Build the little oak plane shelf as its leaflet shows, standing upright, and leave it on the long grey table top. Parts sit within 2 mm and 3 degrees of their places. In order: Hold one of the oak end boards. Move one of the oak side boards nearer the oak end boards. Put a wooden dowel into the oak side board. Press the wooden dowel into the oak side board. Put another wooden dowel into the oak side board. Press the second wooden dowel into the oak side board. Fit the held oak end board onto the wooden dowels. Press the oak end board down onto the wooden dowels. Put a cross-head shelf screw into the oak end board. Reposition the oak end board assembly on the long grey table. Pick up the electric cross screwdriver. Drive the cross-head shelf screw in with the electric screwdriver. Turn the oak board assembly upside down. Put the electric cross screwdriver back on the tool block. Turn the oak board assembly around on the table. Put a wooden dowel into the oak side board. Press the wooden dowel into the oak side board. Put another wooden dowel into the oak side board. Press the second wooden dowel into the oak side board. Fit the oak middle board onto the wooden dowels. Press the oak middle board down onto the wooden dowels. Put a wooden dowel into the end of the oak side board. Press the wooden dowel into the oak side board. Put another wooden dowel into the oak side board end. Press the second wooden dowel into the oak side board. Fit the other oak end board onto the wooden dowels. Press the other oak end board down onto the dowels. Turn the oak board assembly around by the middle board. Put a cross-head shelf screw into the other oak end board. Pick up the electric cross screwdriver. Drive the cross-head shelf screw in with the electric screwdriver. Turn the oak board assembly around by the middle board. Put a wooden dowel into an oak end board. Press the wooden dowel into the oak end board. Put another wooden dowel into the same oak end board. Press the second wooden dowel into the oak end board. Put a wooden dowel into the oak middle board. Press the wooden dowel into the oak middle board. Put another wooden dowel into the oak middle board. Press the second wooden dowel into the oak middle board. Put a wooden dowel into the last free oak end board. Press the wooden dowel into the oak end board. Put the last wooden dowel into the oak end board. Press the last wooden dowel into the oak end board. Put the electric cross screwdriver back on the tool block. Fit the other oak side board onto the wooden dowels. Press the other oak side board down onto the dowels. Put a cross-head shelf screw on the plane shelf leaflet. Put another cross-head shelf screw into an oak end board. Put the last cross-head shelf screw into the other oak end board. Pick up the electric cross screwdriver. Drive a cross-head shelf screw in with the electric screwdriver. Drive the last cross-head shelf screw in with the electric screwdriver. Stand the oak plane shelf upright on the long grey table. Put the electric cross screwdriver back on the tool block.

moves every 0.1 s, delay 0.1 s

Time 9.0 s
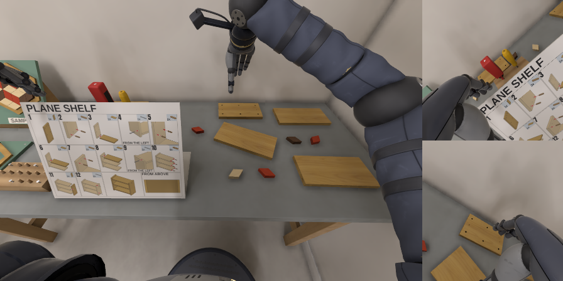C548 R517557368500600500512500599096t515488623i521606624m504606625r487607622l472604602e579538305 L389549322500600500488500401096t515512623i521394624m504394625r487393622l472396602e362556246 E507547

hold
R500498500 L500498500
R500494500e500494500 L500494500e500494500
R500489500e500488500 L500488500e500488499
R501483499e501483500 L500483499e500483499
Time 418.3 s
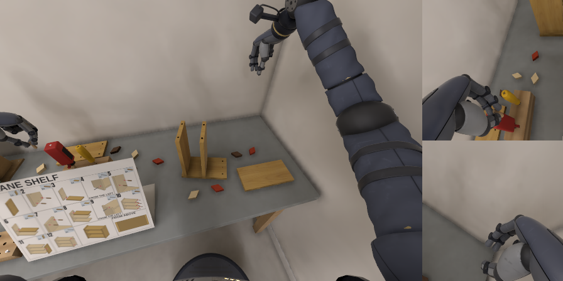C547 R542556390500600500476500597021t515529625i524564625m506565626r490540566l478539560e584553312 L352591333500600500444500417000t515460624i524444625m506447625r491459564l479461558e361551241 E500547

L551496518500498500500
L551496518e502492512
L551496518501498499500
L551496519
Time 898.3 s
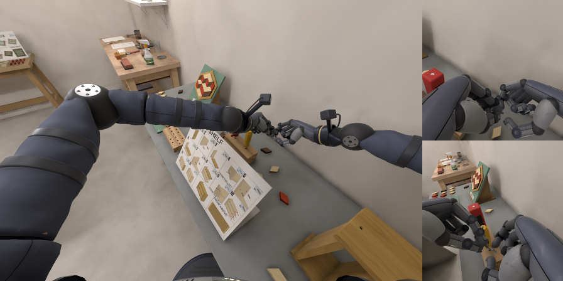C547 R560602347430571506508500600007t517531607i518562608m507544571r490541561l478540556e635549255 L555596348575565484485493401000t515456624i524448625m506448625r490460563l479460557e438546316 E500547

Rm500500502r500500502
Rr500500502l500500502
Rm500500501r500500502
Rr500500502
hold
Rr500499501
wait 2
R499499500
hold
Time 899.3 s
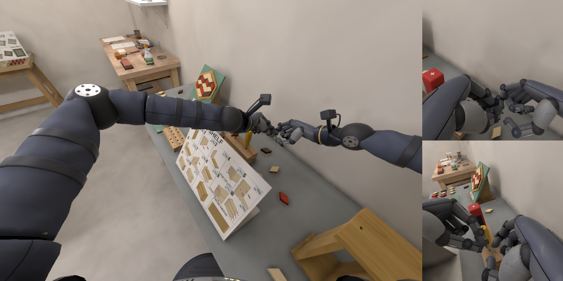C547 R560602347430571506508500600007t517531607i518562608m506544574r490540566l478539560e635549255 L555596348575565484485493401000t515456624i524448625m506448625r490460563l479460557e438546316 E500547

hold
hold
R516494499e503498489 L486489503e488486498
R529487499500500499500 L471479506501501501500e476473495
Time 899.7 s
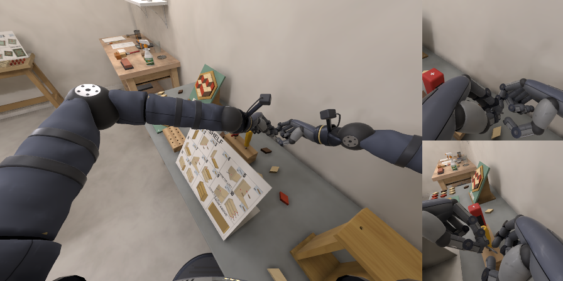C547 R560602347430571505508500600007t517531607i518562608m506544574r490540566l478539560e635549255 L554596348574565484484493401000t515456624i524448625m506448625r490460563l479460557e438546316 E500547

R519485507502496494500 L460477505503502507500e472459490
R499486517503492488500 L453480504504503512500e475451485
R485488524503490485500 L450482506504504515500e477450481
R479492526503490484500 L449485507504504516500e478456479
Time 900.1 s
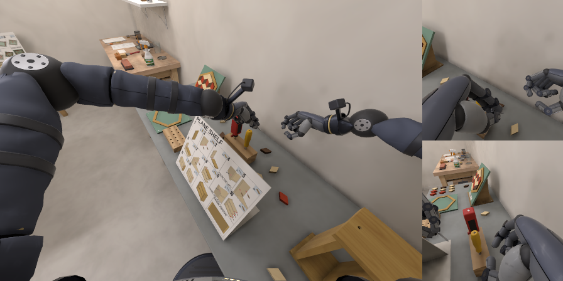C547 R566597352438579503500497600007t517531607i518562608m506544574r490540566l478539560e635548256 L535587351566574485482496402000t515456624i524448625m506448625r490460563l479460557e427531313 E500547

R477493526503490485500 L449485506505504517500
R477492524503490485500 L450484505506505517500
R477492523503490485500 L451485504505505517500
R477492524503490484500 L450485504505504517500e477484481
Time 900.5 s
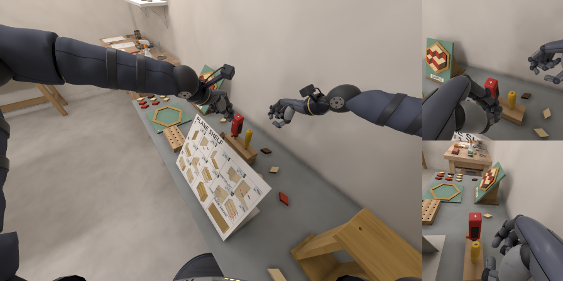C547 R557594363458591498483495598007t517531607i518562608m506544574r490540566l478539560e628541272 L513581353545589488477499403000t515456624i524448625m506448625r490460563l479460557e417516303 E500547

R477492525504490484500 L450486505505504517500e479486481
R477492525504490485500 L451486505505504517500e479489481
R477493524503490485500 L451486504505505517500e480491482
R477493523503490485500 L452486504505505516500e482492482
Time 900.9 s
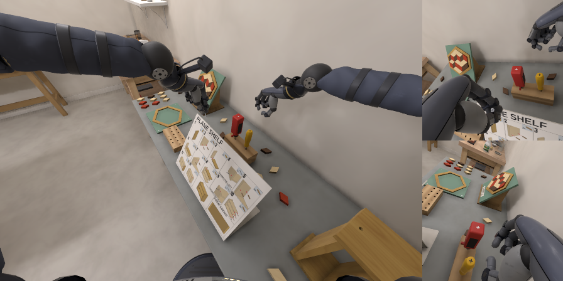C547 R548591374481598497466496594007t517531607i518562608m506544574r490540566l478539560e616535287 L490575355520598494471500404000t515456624i524448625m506448625r490460563l479460557e407510295 E500547

R480494520503491487500 L458488504505504514500
R484496516503493490500 L466490503504503512500
R492498509502496494500 L481494502502501507500
hold
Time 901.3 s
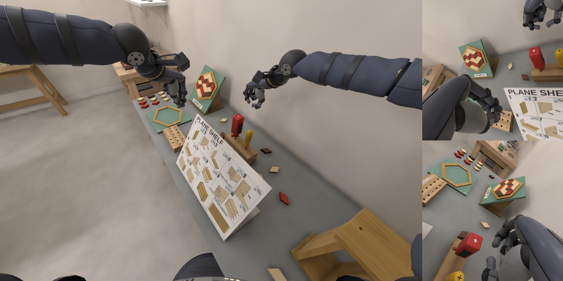C547 R541589382499600500455500589007t517531607i518562608m506544574r490540566l478539560e604531298 L472570357501600500466500406000t515456624i524448625m506448625r490460563l479460557e400508288 E500547

L501499500500500501500
R501500499
hold
hold
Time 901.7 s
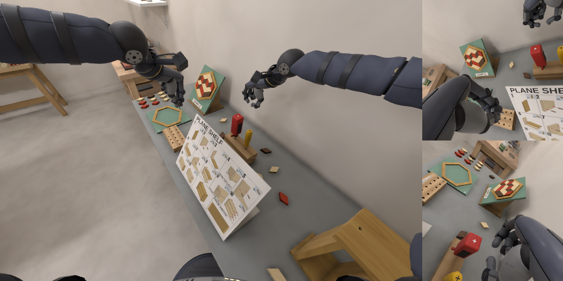C547 R540589382500600500454500589007t517531607i518562608m506544574r490540566l478539560e602531299 L472570357500600500466500406000t515456624i524448625m506448625r490460563l479460557e399507287 E500547

Rt500497504i499505506m500500504r500500501
Rt500486514i498518515m499505523r500498512l501499504
Rt500472517i500532516m498528544r499508537l501500525
Rt499465511i502532509m497551543r496544553l497524546
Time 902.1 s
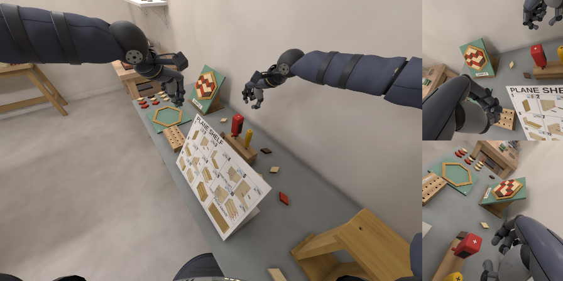C547 R541589382500600500454500589023t518522617i516575620m506545590r490538574l479538563e602531299 L472570357500600500466500406000t515456624i524448625m506448625r490460563l479460557e399507287 E500547

Rt499472503i503520502m498551525r498568539l492559538
Rt498484498i504511498m500536506r499551516l492562515
Rm501517500r501527500l496537497
Rr500509498l500512495
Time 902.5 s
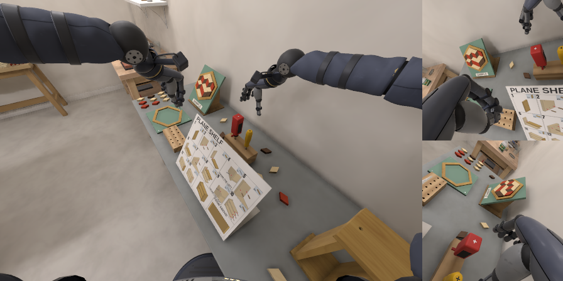C547 R541589382500600500454500589096t516488623i520602625m503602625r487600623l471596606e602531299 L472570357500600500466500406000t515456624i524448625m506448625r490460563l479460557e399507287 E500547

Rr500505499l501505497
hold
hold
R492510508500497500500t500512502i500497500m500494500r500494500l500497502
